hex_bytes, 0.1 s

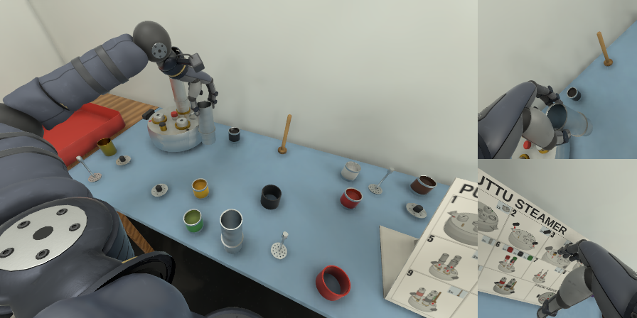R 558 295 17, 0 100 0, 57 0 82, 96, tips 15 -12 123, 21 106 124, 4 106 125, -13 107 122, -28 104 102. L -106 308 530, 0 100 0, -57 0 -82, 42, tips 15 -17 124, 24 -74 125, 6 -75 125, -10 -41 57, -21 -41 52. Base. Head 35 45. Camera 535, 0 71 71, 100 0 0

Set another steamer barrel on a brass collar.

8008008008008008000008008008008008008008008008008008008008008008006DC7D9790800800800B61800800800800800800800800800800800800800800800800800800800800
